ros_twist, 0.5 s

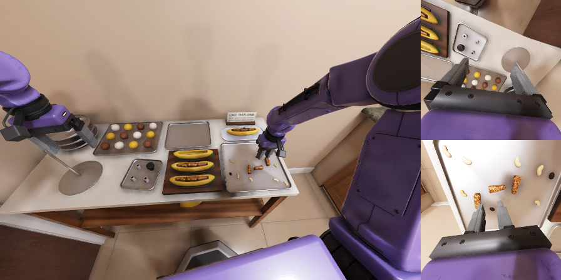R 437 -331 71, 0 1 -100, 4 100 1, 28. L 479 320 265, 0 0 -100, 0 100 0, 94. Base. Camera 126 -17 591, 65 -15 -74, -22 -98 0

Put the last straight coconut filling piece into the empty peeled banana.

right_twist: {linear: {x: -0.003, y: -0.028, z: -0.031}, angular: {x: 0.00, y: 0.00, z: -0.17}}
right_gripper: {position: 0.028}
left_twist: {linear: {x: 0.000, y: 0.000, z: 0.000}, angular: {x: 0.00, y: 0.00, z: 0.00}}
left_gripper: {position: 0.094}
cmd_vel: {linear: {x: 0.000, y: 0.000}, angular: {z: 0.000}}
